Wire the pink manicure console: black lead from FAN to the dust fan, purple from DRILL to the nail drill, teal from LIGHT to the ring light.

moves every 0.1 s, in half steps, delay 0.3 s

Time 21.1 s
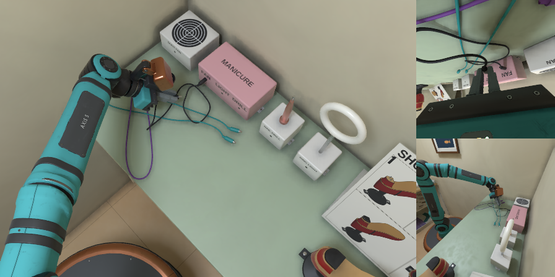C567 R475729382573568512483501599011

R471508598502452501500
R479510592502454501500
R488514583502460501500
R494512562502468501500
R499508544502478501500
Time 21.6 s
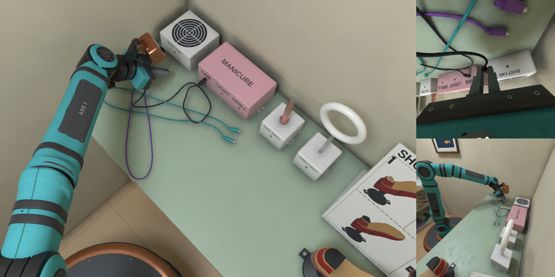C567 R467730407562568539447501585011

hold
hold
R500498500
hold
hold
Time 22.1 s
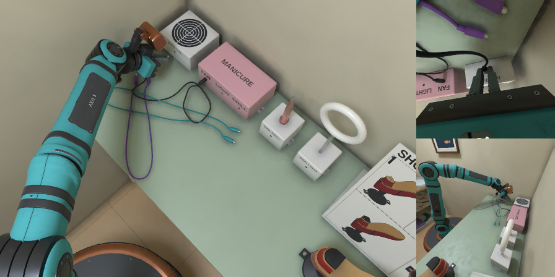C567 R466733418554568550432500573011

R506498503
R512500508501498499500
R517502516
R522504521
R520502519
R519500515
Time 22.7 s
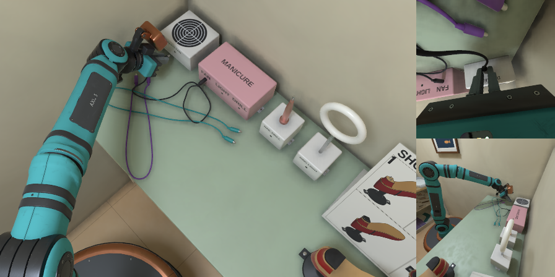C567 R467733419553568550431500573011

R516496512
R514496511
R513496512
R512496511
R509496508
